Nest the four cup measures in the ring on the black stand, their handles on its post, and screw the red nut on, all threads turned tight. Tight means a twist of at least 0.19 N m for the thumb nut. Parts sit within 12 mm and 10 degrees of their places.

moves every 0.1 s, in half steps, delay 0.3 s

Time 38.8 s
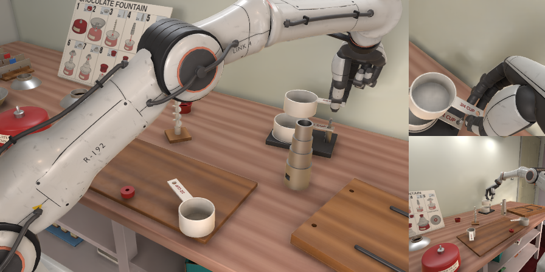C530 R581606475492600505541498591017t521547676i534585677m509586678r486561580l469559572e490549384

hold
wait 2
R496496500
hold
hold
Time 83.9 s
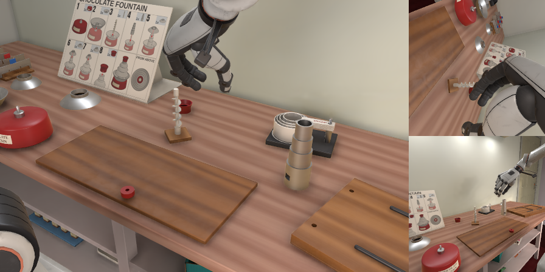C530 R499579438534583544417505555044t521534676i533599678m509599678r486557594l469556585e424508341

R414534461476498523500
R421546465472502526500
R430556469470502527500
R441572475468504526500
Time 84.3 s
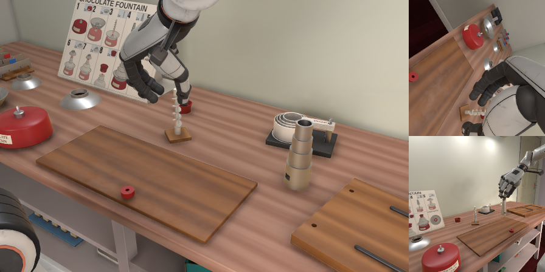C530 R478583428523591535413503550044t522534676i533599678m509599678r486557594l469556585e413510333

R452584479468504521500
R463594485473502517500
R472598489479502514500
R481586492487502507500
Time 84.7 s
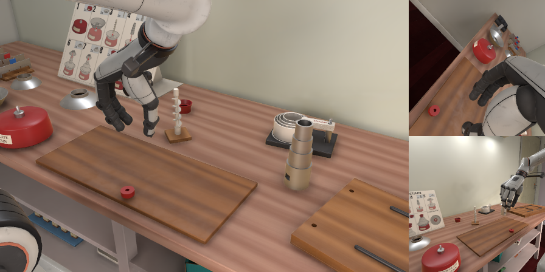C530 R463597421507599514415499552044t522534676i533599678m509599678r486557594l469556585e414510332

R489570494495500502500
R496552495
R499536497
R499516497
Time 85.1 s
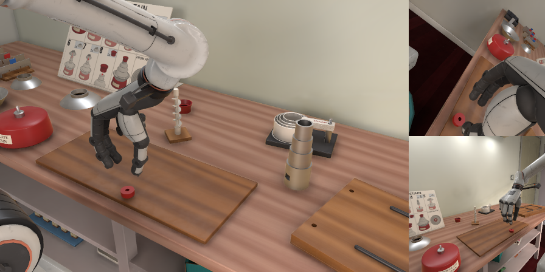C530 R457617418500600499415500553044t522534676i533599678m509599678r486557594l469556585e423508339

hold
hold
hold
hold
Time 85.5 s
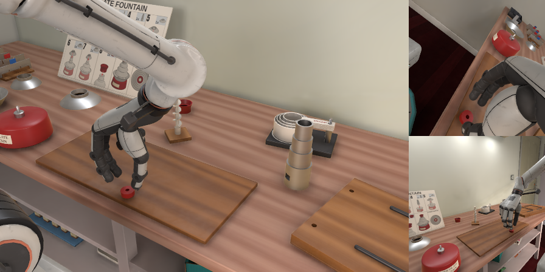C530 R457623418500600500415500553044t522534676i533599678m509599678r486557594l469556585e426508342

R500500500
R502500501
hold
R503500499
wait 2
